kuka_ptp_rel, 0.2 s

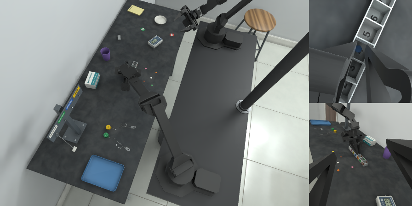R joints 7 -28 165 119 60 11, 289 -287 240, 55 83 -8, 76 -47 45, 66. L joints 43 56 53 24 48 133, 495 -17 26, 9 -50 -86, -98 -21 2, 12. Camera 180 661 1073, 9 -45 -89, -95 -31 6

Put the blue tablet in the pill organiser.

L: PTP_REL {A1 -0.53, A2 -4.17, A3 4.86, A4 4.44, A5 -2.31, A6 -4.71}
L: GRIP(11.8)
